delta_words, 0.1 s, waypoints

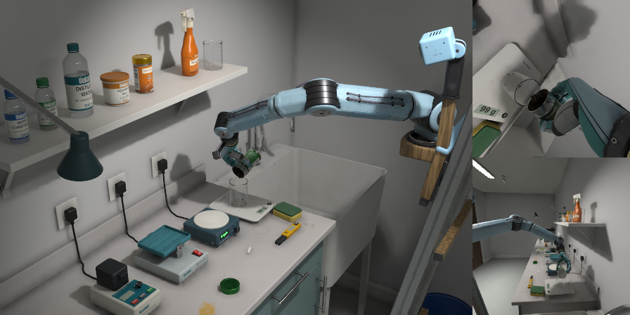R 16 899 1930, 66 73 19, -63 39 67, 51, tips 15 13 124, 21 79 125, 5 79 125, -12 77 122, -28 75 109. Camera 1068, 0 41 91, 100 1 0

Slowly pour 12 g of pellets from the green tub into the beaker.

R away 1 tipaway 0 close 15t500521496i500488499m500493499r500499500l500500500
